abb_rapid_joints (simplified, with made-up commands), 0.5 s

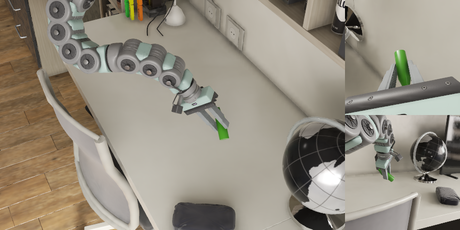R joints 29 -7 15 33 32 -23 95, 490 -136 95, 61 -4 -79, -76 24 -60, 30. Torso joints 500. Base. Camera 415 -1364 1228, -5 74 -67, 100 6 0
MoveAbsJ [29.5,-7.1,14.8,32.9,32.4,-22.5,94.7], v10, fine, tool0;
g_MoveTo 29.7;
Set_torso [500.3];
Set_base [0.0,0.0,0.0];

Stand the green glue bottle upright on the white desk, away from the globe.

MoveAbsJ [47.0,-9.2,14.2,33.5,53.6,-23.8,89.9], v150, fine, tool0;
g_MoveTo 24.0;
Set_base [0.0,-0.3,0.0];
